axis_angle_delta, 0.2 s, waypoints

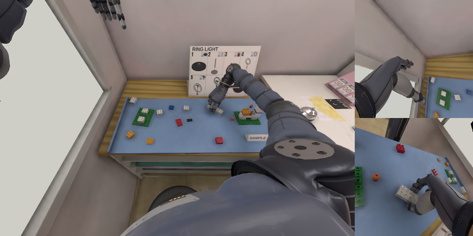R 469 -438 884, 1 0 -100, -40 92 -1, 35, tips 15 22 124, 23 72 125, 7 71 125, -10 41 66, -21 39 59. L 649 -45 1311, 0 0 -100, -98 -18 0, 96, tips 15 12 123, 21 -106 124, 4 -106 125, -13 -107 122, -28 -104 102. Head -24 53. Camera 118 -30 1429, 55 -24 -80, -40 -92 0

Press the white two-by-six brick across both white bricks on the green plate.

right position: 0.0 0.0 0.0; gripper: 2.7; thumb: 0.0 0.3 0.0; index: 0.0 -0.5 0.0; middle: 0.0 -0.5 0.0; ring: 0.0 0.0 -0.1; little: 0.1 0.0 -0.1
left position: 0.0 0.0 0.0
